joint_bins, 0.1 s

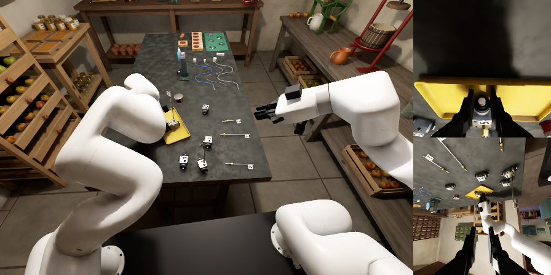R joints 0 -56 -12 153 45 64 99, 367 -246 276, 43 70 -57, -85 52 0, 20. L joints 78 47 -75 106 65 69 90, 582 111 34, 6 -24 -97, 94 34 -3, 26. Camera -26 -10 661, 63 -8 -77, -13 -99 0

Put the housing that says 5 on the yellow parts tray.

128 128 128 128 128 128 128 57 128 128 128 128 128 128 128 0
